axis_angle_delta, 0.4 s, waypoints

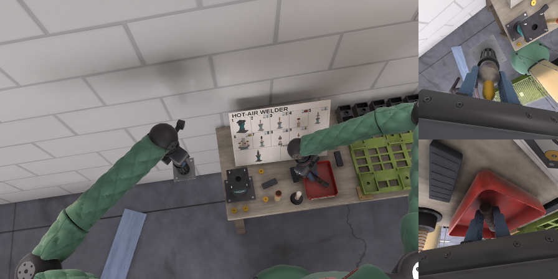R 543 -290 27, -42 -27 -86, 54 -84 0, 20. L 675 227 436, 0 -1 -100, -84 -54 0, 37. Camera 209 124 1621, 39 -2 -92, -32 -94 -11

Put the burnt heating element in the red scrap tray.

right position: 0.0 0.0 -0.5; gripper: 3.2
left position: 0.0 0.0 0.1; rotation: -0.85 -0.21 -0.48 0.1; gripper: 2.9
